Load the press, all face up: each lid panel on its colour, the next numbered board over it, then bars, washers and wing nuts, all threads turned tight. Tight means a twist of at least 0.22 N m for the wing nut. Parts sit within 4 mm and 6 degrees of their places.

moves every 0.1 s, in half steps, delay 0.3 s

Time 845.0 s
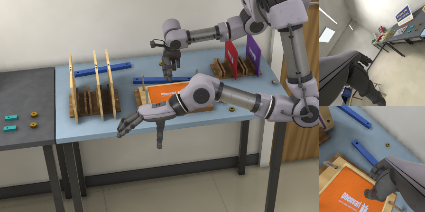C535 R502793709508588454484547587038t515520624i523573626m505574625r489540566l473538559e584725702 L481734539461589474592536486096t515512623i526395624m505394625r484394622l460398603e600721553

R424446481517436525500t500504500m500495500
R414446479515430526500i500497499m500499499
R410446476513432522500t501509498i500495499m500496499r500500498l500500499
R407444475512434521500t500501500i500500499m500499500r500499500l500500501
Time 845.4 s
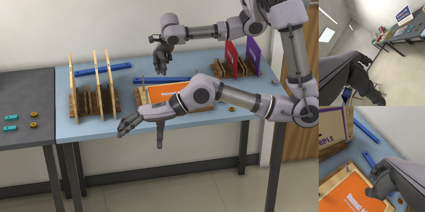C535 R495785708509592461462539584029t515525624i522568626m505569625r489540566l473538559e582726699 L481734539461589474592536486096t515512623i526395624m505394625r484394622l460398603e600721553

R410442476511436519500t500503499i500499500m500498500r500500499l500500499
R411438475514434515500t500497501i500503501m500500501r500500501l500500501
R410438473515434514500
R408452470515438514500i500501500
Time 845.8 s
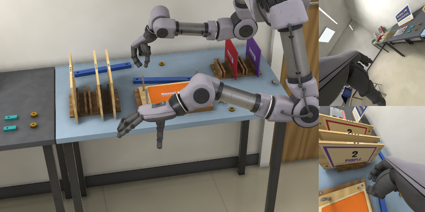C535 R473771703508597478416518550016t515532623i522562625m505565625r489540565l473538559e572727696 L481734539461589474592536486096t515512623i526395624m505394625r484394622l460398603e600721553

R414468471516444512500
R432484475512460509500
R455494482508476507500
R479500491505488504500
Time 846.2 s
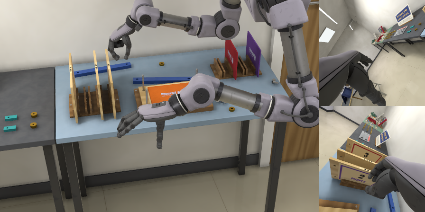C535 R453759698504600492400504506020t515529624i522565626m505565626r489540566l473538560e555727696 L481734539461589474592536486096t515512623i526395624m505394625r484394622l460398603e600721553

R495500499501496502500
hold
hold
R500510500
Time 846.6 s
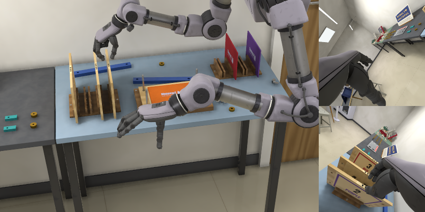C535 R442757694500600500401500484020t515529624i522565625m505565626r489540566l473538560e544725693 L481734539461589474592536486096t515512623i526395624m505394625r484394622l460398603e600721553

R502520499
R503532498
R503542498
R503544498
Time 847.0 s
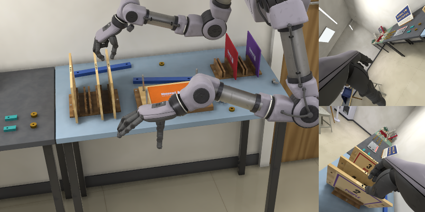C535 R442757694500600500401500484020t515529624i522565625m505565626r489540566l473538560e545725693 L481734539461589474592536486096t515512623i526395624m505394625r484394622l460398603e600721553

R502538499t500502500i500499500m500498500
R500528500t500505500i500496500m500494500
R500520500t500505500i500496500
R500510500t500505500i500495500m500494500
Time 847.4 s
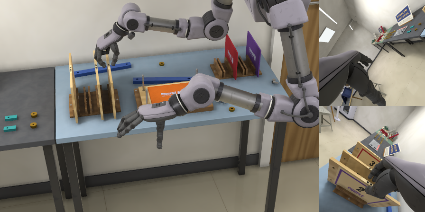C535 R443766694500600500401500484020t515529624i522565625m505565626r489540566l473538560e546725692 L481734539462589474592536486096t515512623i526395624m505394625r484394622l460398603e600721553

R500504500t500505500i500495500m500494500
Rt500505500i500495500m500494500
Rt499500500i500495500m500499499
Ri500495500
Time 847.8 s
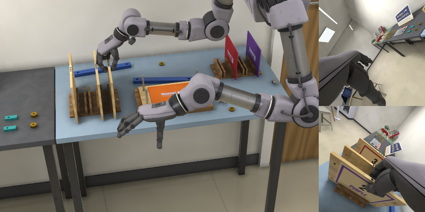C535 R443771694500600500401500484010t515534624i522560625m505559626r489540566l473538560e547725692 L481734539461589474592536486096t515512623i526395624m505394625r484394622l460398603e600721553

Rt500508498i500497499m500495498
Rt503523492i499492496m500489495r500500498l500500498
Rt504534485i499487493m500484492r500500497
R500494500t505535483i499484493m500482491l500500497
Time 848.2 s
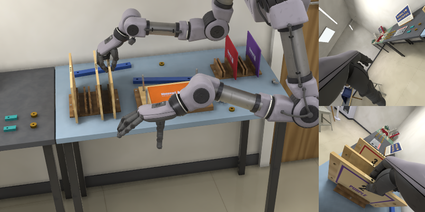C535 R443771694500600500401500484007t515534625i521556626m505556625r489540566l473538560e547725692 L481734539461589474592536486096t515512623i526395624m505394625r484394622l460398603e600721553

R500486500m500482490r500500497
R498468501i499484493r500500497l500500498
R498456501l500500498
R498456501r500500497l500500498
